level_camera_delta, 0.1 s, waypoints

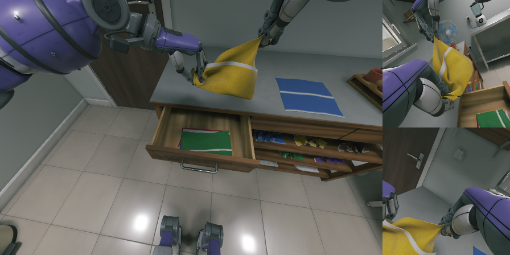R 155 119 309, -15 95 27, -2 -27 96, 0, tips 12 44 125, 22 50 125, 3 52 127, -13 47 122. L 14 222 315, 32 95 -2, -92 31 -22, 0, tips 17 -40 124, 21 -55 127, 3 -52 125, -13 -54 122. Base. Head 8 56. Camera 1226, 0 83 56, 100 0 0

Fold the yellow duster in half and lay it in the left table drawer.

R501499500499499501500t508536482i496478489m502486492r500500500 L500501500500501501541t499521500i500480498m501477501r500480500 B500500500 E500499
